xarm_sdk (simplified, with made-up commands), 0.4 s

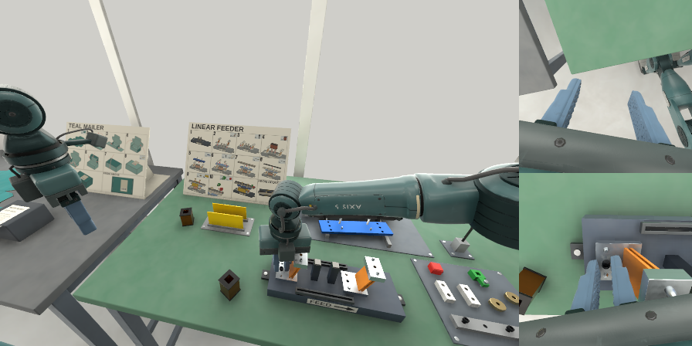R 427 24 57, 0 0 -100, 25 -97 0, 14. L 327 413 235, 1 0 -100, -43 -90 0, 58. Base. Head 11 31. Camera 117 18 511, 84 17 -52, 20 -98 0
right.set_servo_cartesian([427.2, 24.0, 56.8, 179.9, 0.2, 14.7])
right.set_gripper_position(112)
left.set_servo_cartesian([327.0, 412.9, 235.1, -179.8, -0.2, -25.4])
left.set_gripper_position(446)
base.move(0.0, 0.0, 0.0)
head.move(11.4, 31.2)

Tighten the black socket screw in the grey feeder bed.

right.set_servo_cartesian([427.4, 23.4, 53.8, 179.8, 0.3, 36.0])
left.set_servo_cartesian([327.2, 413.1, 234.7, -179.8, -0.2, -25.4])
base.move(0.1, 0.0, 0.0)
